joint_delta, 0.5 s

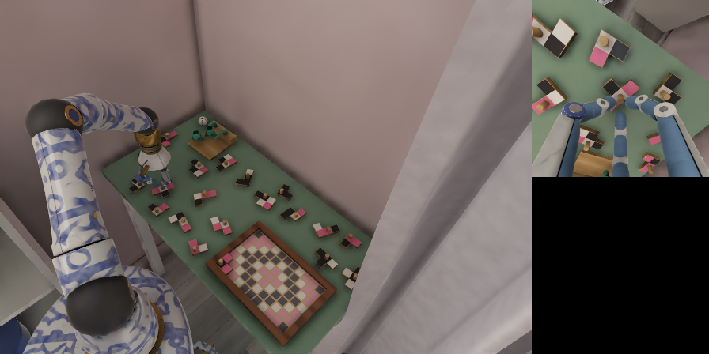R joints -22 56 -32 90 39 46 -68, 576 -1 810, 0 0 -100, 76 65 0, 18, tips 0 -17 146, 15 8 146, -15 9 146. Torso joints 544. Base. Camera -230 -248 1784, 64 -7 -77, -7 -100 3

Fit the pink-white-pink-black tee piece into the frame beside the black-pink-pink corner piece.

R504507505498502495498501t500500500i499500500m500500500 B500500500
